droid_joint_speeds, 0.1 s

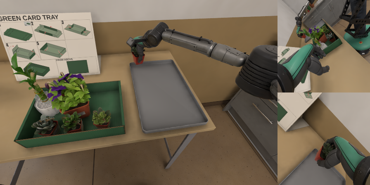R joints 88 29 -87 64 62 -40 29, 730 -115 904, 19 6 -98, 94 29 20, 45, tips 16 14 125, 21 75 125, 4 75 125, -13 75 121, -27 73 109. L joints 70 61 -38 53 105 -111 -96, 483 472 963, 0 -7 -100, 2 100 -7, 37, tips 15 -21 124, 21 -73 126, 4 -73 125, -12 -73 121, -27 -75 109. Torso joints 233. Base. Head -10 40. Camera 143 -14 1282, 66 -13 -74, -17 -98 2

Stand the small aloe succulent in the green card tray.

[0.04, 0.36, 0.07, 0.80, 0.61, 0.00, -0.83, 0.68, 0.000, 0.000, 0.000, 0.000, 0.000, 0.000, 0.000, 0.000, 0.000, 0.000, 0.000, 0.000, 0.000, 0.000, 0.000, -0.01, -0.01, -0.01, -0.02, -0.01, 0.01, -0.02, 0.61, 0.000, 0.000, 0.000, 0.000, 0.000, 0.000, 0.000, 0.000, 0.000, 0.000, 0.000, 0.000, 0.000, 0.000, 0.000, 0.007, 0.000, 0.000, 0.00, 0.00, 0.00]
